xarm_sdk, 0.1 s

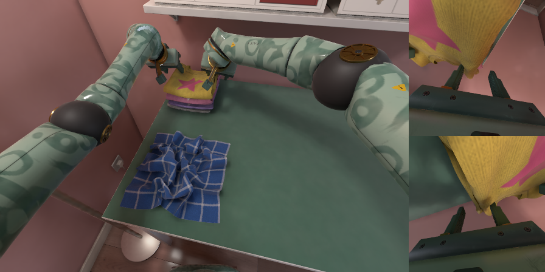R 764 -51 95, 64 -3 -77, 20 97 13, 56. L 798 121 95, 60 -21 -77, 19 98 -12, 56. Base. Head 0 52. Camera 180 0 456, 62 0 -78, 0 -100 0
right.set_servo_cartesian([764.4, -51.3, 94.7, 170.7, 38.8, 162.5])
right.set_gripper_position(431)
left.set_servo_cartesian([798.5, 121.0, 95.3, -171.1, 38.6, 174.8])
left.set_gripper_position(431)
base.move(0.0, 0.0, 0.0)
head.move(-0.1, 51.6)

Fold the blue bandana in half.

right.set_servo_cartesian([764.1, -51.3, 95.8, 170.7, 38.8, 162.4])
left.set_servo_cartesian([798.2, 120.0, 96.4, -171.1, 38.6, 174.8])
base.move(-0.1, 0.3, 0.0)
